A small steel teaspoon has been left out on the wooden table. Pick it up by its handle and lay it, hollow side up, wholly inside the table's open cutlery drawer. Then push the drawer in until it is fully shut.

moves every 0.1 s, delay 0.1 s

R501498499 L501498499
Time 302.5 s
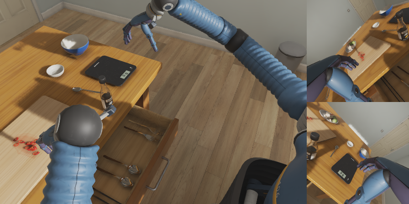C548 R485641456500600500411500546116t515473639i523611642m506611642r489611637e599657488 L442645330500600500589500454116t515527639i523389642m506389642r490388637e464646208

R495501500500503500500t500503501i500496500m500496500r500496500
R485504501500507500500t500506502i500493500m500493500r500493500
R474508503499512500500t500509502i500490500m500490500r500490500 L501499500
R466511504499516500500t500510501i500490500m500489500r500489500
R461513504500518499500t500509503i500489500m500489500r500489500
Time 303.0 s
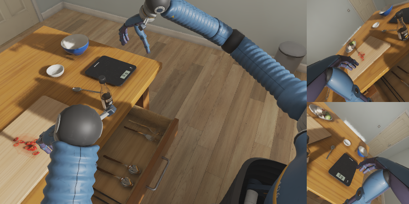C548 R477643457500600499417501556106t515481641i523602642m506602642r489603637e594657486 L442644330500600500589500454116t515527639i523389642m506389642r490388637e464646208

R460512504500518500500t500509501i500489500m500489500r500489500
R461512504500519500500t500512501i500489500m500489500r500489500e469488484
R461513504499519500500t500513500i500489500m500489500r500489500e469486483
R461513502500519500500t500505499i500489500m500489500r500489500e468484481
R461517499500518500500t500503500i500489500m500489500r500489500e467486479
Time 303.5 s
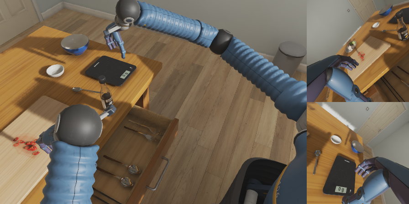C548 R454652459502600496443504582071t515497645i523583642m506583642r490583637e574650476 L442645330500600500589500454116t515527639i523389642m506389642r490388637e464646208

R462517496500518500500t500503498i500489500m500489500r500489500e465489476
R464517493499518500500t500507499i500489500m500489500r500489500e465488474
R465519490499519500500t500506500i500489500m500489500r500489500e464489471
R467519487500519501500t500507501i500489500m500489500r500489500e465486470
R469521483500519500500t500509501i500495500m500495500r500495500e465491467
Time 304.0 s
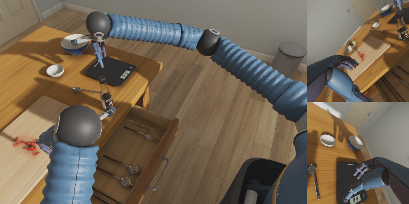C548 R436661455501600494471506595050t515502643i523567642m506567642r490568637e560644466 L442644330500600500589500454116t515527639i523389642m506389642r490388637e464646208

R471522481500518500500t500510501i500495500m500495500r500495500e462496464
R473522479499518500500t500512501i500497500m500497500e465496463
R477521477500518500500t500512501e467495462
R482518478500516500500t500501500e470495464
R486514481500512500500t500510501i499494498m500496499e477494469
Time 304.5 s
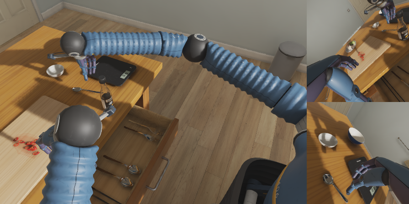C548 R421674443500600494506506600026t515519645i523560642m506560642r490561637e541639446 L442645329500600500589500454116t515527639i523389642m506389642r490388637e464646208

R492508489499508501500t500501500i500500499m500499500e484496479
R498502496t500504500i500501500m500501500
Rt500501500i500501501m500501500
Rt500513500i499494499m500497499
Rt500500499i500501500m500501500
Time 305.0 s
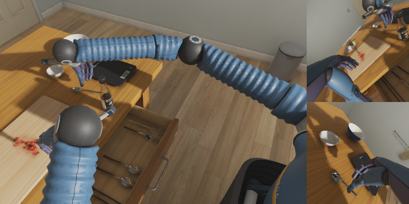C548 R418677440499600493513507599019t515524645i522557642m506559642r490561637e538637442 L442645330500600500589500454116t515527639i523389642m506389642r490388637e464646208

Rt500501500i500501500m501500500
R501499499t500494499i501505501m500502500
R502498500
R503497501m500501500
hold
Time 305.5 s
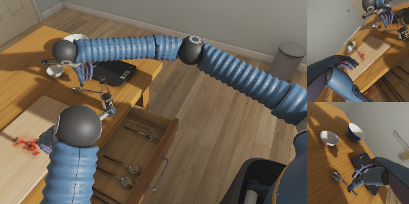C548 R418677440499600493513507599021t515524644i523560642m506560641r490561637e538637442 L442645329500600500589500454116t515527639i523389642m506389642r490388637e464646208

hold
R502498500
L501498500
hold
Re497492494
Re497481492
Re498475489
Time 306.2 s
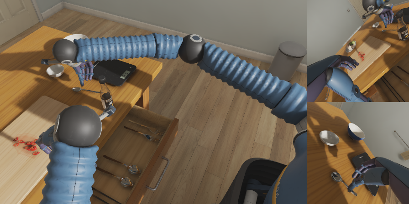C548 R418677440499600493513507599021t515524644i523560642m506560642r490561637e539633442 L442645330500600500589500454116t515527639i523389642m506389642r490388637e464646208

R502497500500500500500e498476489 Le500501501
Re497472486
Re498470485
Re496479485
Re496476483
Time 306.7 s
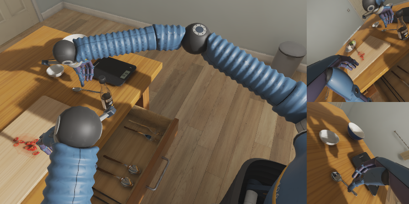C548 R418677440499600493513507599021t515524644i523560642m506560642r490561637e540618438 L442645329500600500589500454116t515527639i523389642m506389642r490388637e464646208

Re494479481
Re494483481
hold
hold
hold
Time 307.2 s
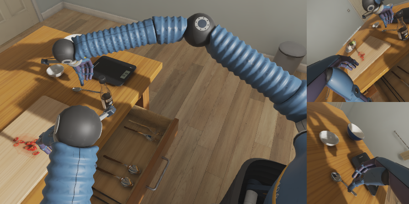C548 R419677440499600493513507599021t515524644i523560642m506560642r490561637e541609432 L442645329500600500589500454116t515527639i523389642m506389642r490388637e464646208

hold
hold
hold
R502509500
R502519500
R502525500e493524505
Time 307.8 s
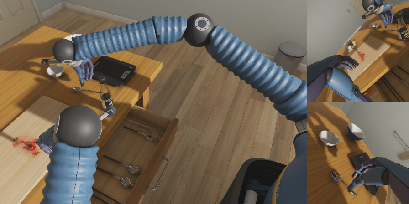C548 R419679440499600493513507599021t515524644i523560642m506560642r490561637e540611433 L442644329500600500589500454116t515527639i523389642m506389642r490388637e464646208

R501522500e492526505
R502517501e493518501
R502511500e494512498
R502508500
R501507499
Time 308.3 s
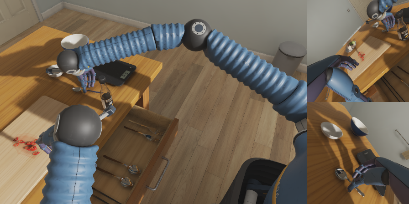C548 R419689440499600493513507599021t515524644i523560642m506560642r490561637e540617436 L442645329500600500589500454116t515527639i523389642m506389642r490388637e464646208

R501504500
hold
hold
R502500500t500504500i500498501m500497501r500496500
Rt500505500i500496501m500496501r500495500
Rm500495500r500495500
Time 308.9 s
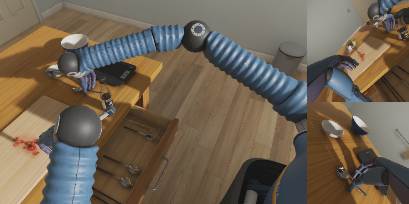C548 R419691440499600493513507599019t515525644i523559642m506559642r490559638e540617436 L442645329500600500589500454116t515527639i523389642m506389642r490388637e464646208

Rt500505500i500495500m500494500r500495500
Ri500494500m500494500r500495500
Rt500504500m500495500r500495500
Rt500503499i500495500m500494499r500495500
Rt500499500i500495500m500499500r500495500
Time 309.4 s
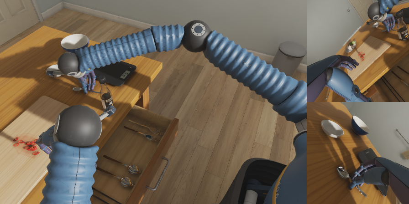C548 R419691440499600493513507599006t515530644i523552642m506551643r490552638e540618436 L442645329500600500589500454116t515527639i523389642m506389642r490388637e464646208

Rt499500500i500499500m499499499r500495500
Rt500505500i499498499m499499499
Rt500508500
hold
Rm500498499r500498499
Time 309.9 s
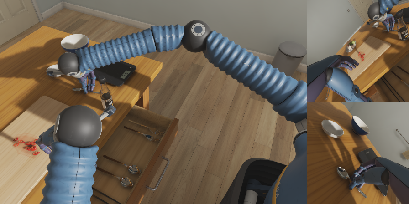C548 R419691440499600493513507599004t515531644i523550642m506550642r490546638e540618436 L442645329500600500589500454116t515527639i523389642m506389642r490388637e464646208

Rt501506500
Ri500497499
hold
hold
R501490500
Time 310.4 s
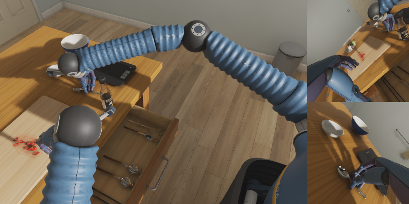C548 R419691440499600493513507599004t515531644i523550642m506550642r489545637e540618436 L442645329500600500589500454116t515527639i523389642m506389642r490388637e464646208

R501480500
R502468501
R503466500
R502476500
R501491500
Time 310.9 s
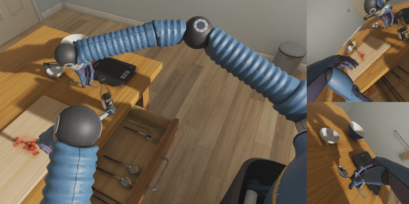C548 R419679440499600493513507599004t515531644i523550642m506550642r489545637e541613435 L442644329500600500589500454116t515527639i523389642m506389642r490388637e464646208

R501499501
hold
hold
R512489506501499500500
R523481512
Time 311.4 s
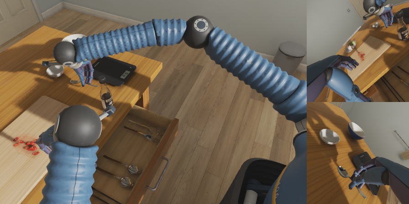C548 R420678441499600494512506599004t515531644i523550642m506550642r489545637e542611436 L442645329500600500589500454116t515527639i523389642m506389642r490388637e464646208

R536473516
R544473516501499500500
R549474513502499500500
R552478508
R555484502501500499500e540481524
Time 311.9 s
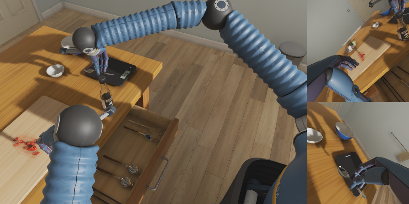C548 R439667447499600496511504599004t515531644i523550642m506550642r489545637e558601448 L442644329500600500589500454116t515527639i523389642m506389642r490388637e464646208

R556491496501499499500
R556497489502499499500
R555502483
R551505475501499499500e525493512
R545507468501499499500e517493506
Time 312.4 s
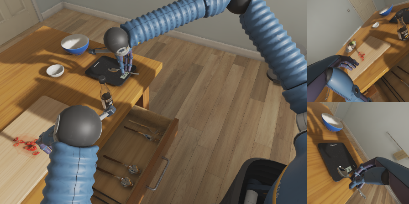C548 R467665443499600499510501600004t515531644i523550642m506550642r489545637e580593460 L442645329500600500589500454116t515527639i523389642m506389642r490388637e464646208

R535508458501499499500e504494498
R525509451501499499500t500505500i499496498m500499500e492495492
R514509446501499499500e480495484
R505508444501499499500
R499510444501499499500
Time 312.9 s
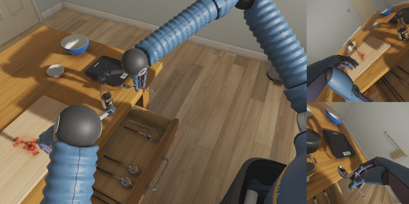C548 R481669419499600502508498600004t515531644i523549642m506550643r490545637e583588459 L442644330500600500589500454116t515527639i523389642m506389642r490388637e464646208

R496510444501499499500
R495512446501499500500e462500469
R496516448501500500500e462502468
R496525453501499500500e461509470
R497534459501499500500e462515474
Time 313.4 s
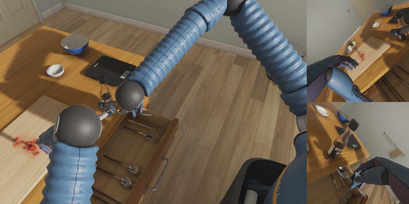C548 R478677391500600505506495600004t515531644i523549642m506550643r490544637e566586445 L442644329500600500589500454116t515527639i523389642m506389642r490388637e464646208

R498543472501499500500
R499550483501499500500
R501554493501499500500
R501554498502499500500e476529493
R501552500e478529493
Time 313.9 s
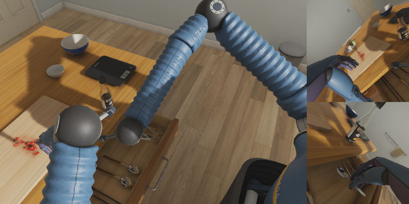C548 R477703380501600507505492600004t515531644i523549642m506550643r490544637e550597436 L442645329500600500589500454116t515527639i523389642m506389642r490388637e464646208

R502549500e479531494
R502539500e484525496
R501527501e488520497
R501518500
R502513501
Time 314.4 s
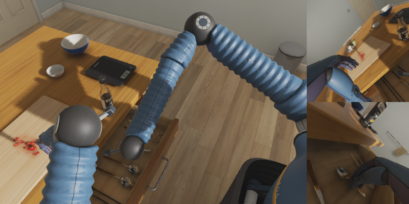C548 R477725380501600509504491600004t515531644i523549642m506550643r490544637e541610434 L442644329500600500589500454116t515527639i523389642m506389642r490388637e464646208

R501506501
R501501501
R501499500
Ri499497499m500497499r500501501
hold
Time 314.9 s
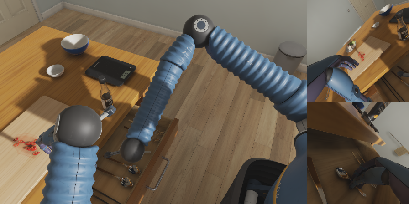C548 R477727380500600509504491600004t515531644i523549642m506550643r490544637e541611434 L442645329500600500589500454116t515527639i523389642m506389642r490388637e464646208

R501499500t500503500i500499500m500499500
R501498498t500499500i501500500m500501500r500500499
R501498497r500501500
R501497497t500499500i500501499
R501497497t500499500m500501499r500502500
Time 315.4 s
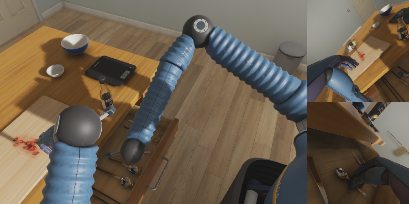C548 R477727379501600508504491600006t514530644i524550642m506551643r490544636e540611433 L442645329500600500589500454116t515527639i523389642m506389642r490388637e464646208

R501497498t500498501i499502500m500502500r500502500
R501491499t500494500i500505500m500505500r500506500
R501480500t500492500i500508500m500508500r500511501
R501466500500499501500i500507500r500511501
R502454500500496501500t500498500r500510501
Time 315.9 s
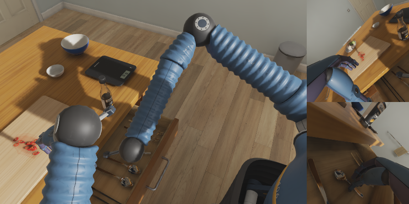C548 R477721378500600509504491600019t514523645i523557642m506558643r490553637e541609433 L442645329500600500589500454116t515527639i523389642m506389642r490388637e464646208

R504447498501495502500e517470501
R507446495501494502500e518468499
R515453486501494502500
R526466475501494502500
R535481466501493502500
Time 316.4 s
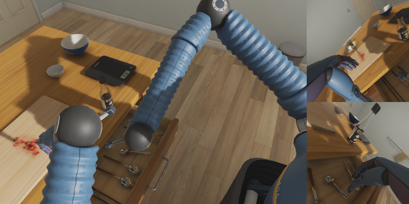C548 R481697374496599510495490599022t514523645i523560642m506560642r490561638e551593434 L442644329500600500589500454116t515527639i523389642m506389642r490388637e464646208

R538491463501493502500
R540497461500494501500e494491482
R540498461500494501500e492491478
R540498461500494502500e490493476
R540499461500494502500e488494474
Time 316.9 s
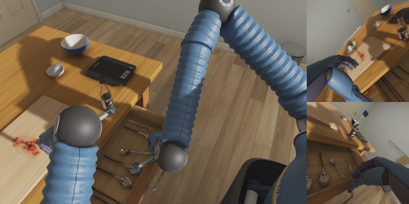C548 R500694355491599510483488598022t514523645i523560642m506560642r490561638e550586426 L442645329500600500589500454116t515527639i523389642m506389642r490388637e463646208

R540503461501493502500
R539508462501493501500
R533520467500494501500
R524534474500494502500
R514545485500494502500e464549487
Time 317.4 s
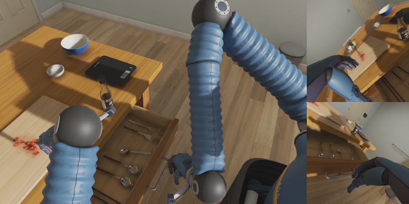C548 R518700336486598510473486595022t514523645i523560642m506560642r490561638e543584410 L442645329500600500589500454116t515527639i523389642m506389642r490388637e464646208

R504550495500493502500e462574508
R498548501500494501500e468577516
R497540503500495502500e479559509
R499526502500497502500e488540507
R501512500e494523505 Le501501498
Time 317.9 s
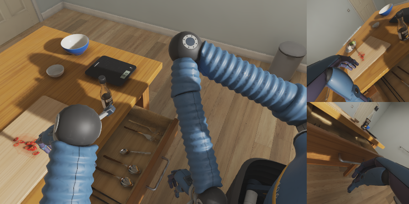C548 R519723334482598509463484592022t514523645i523560642m506560642r490561638e527613410 L442645330500600500589500454116t515527639i523389642m506389642r490388637e463646209

Re498508502
hold
hold
hold
hold
